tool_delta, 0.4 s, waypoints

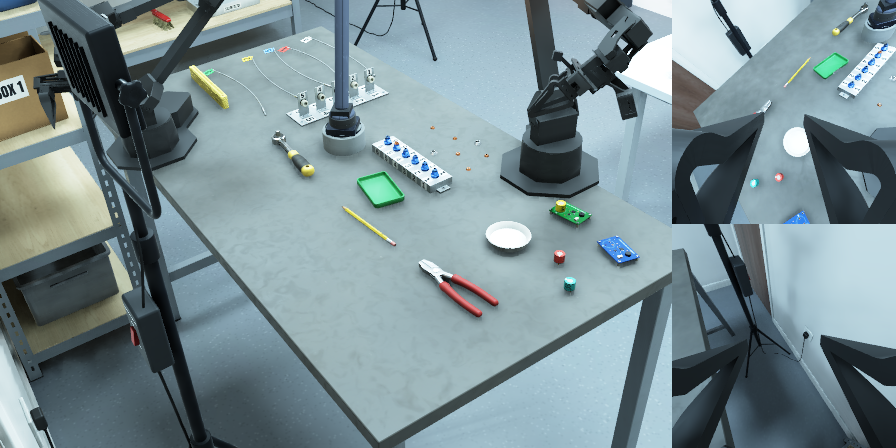R -611 758 1417, 4 60 -80, -100 -5 -8, 66. L 301 687 1211, -75 66 -3, 24 31 92, 36. Camera 957, -5 60 80, 100 8 0

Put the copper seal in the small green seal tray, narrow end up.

R500500500500500500500 L586541627452506523500
